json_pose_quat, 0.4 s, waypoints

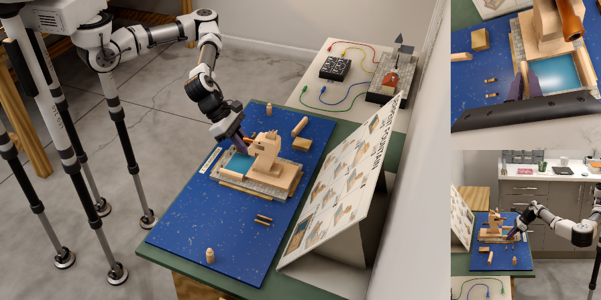R 734 -91 41, 63 -8 -77, -13 -99 0, 13. Base. Camera 990 -937 807, -27 70 -66, 95 32 -5
{"arm": {"position": [0.734, -0.091, 0.041], "rotation": [0.022, 0.940, -0.060, 0.336], "gripper": 0.013}, "base": [0.000, 0.000, 0.000]}

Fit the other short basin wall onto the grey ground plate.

{"arm": {"position": [0.735, -0.091, 0.041], "rotation": [0.023, 0.939, -0.065, 0.336], "gripper": 0.026}}
